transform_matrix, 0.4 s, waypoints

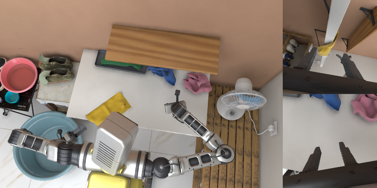R 427 -249 922, 43 13 -90, 34 -94 3, 46. L 236 271 775, 74 -67 -1, 0 -1 100, 64. Base. Camera -19 -168 2320, 32 7 -94, 16 -99 -2
right matrix: 0.839 0.340 0.426 0.427 0.315 -0.940 0.129 -0.249 0.444 0.026 -0.895 0.922; gripper: 0.046
left matrix: 0.669 0.004 0.744 0.236 0.744 -0.005 -0.669 0.271 0.001 1.000 -0.007 0.775; gripper: 0.064
base: 0.000 0.000 0.000

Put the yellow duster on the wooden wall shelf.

right matrix: 0.839 0.340 0.426 0.428 0.315 -0.940 0.129 -0.249 0.444 0.026 -0.895 0.922
left matrix: 0.671 -0.003 0.741 0.292 0.741 0.000 -0.671 0.226 0.002 1.000 0.002 0.775
